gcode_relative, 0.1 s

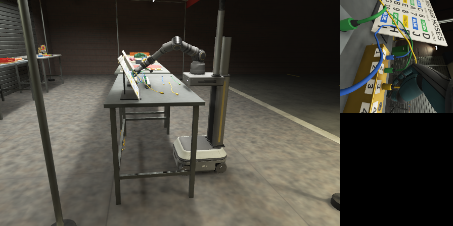R 637 -58 910, 53 -31 -79, 66 74 15, 11, tips 12 23 105, 13 56 105, 5 36 62. Base. Camera 620 1943 1203, -15 -94 -31, -99 15 2

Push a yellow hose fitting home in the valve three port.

G91 G1 X-2.0 Y1.0 Z2.5 A0.0 B0.0 C0.0 S14.5
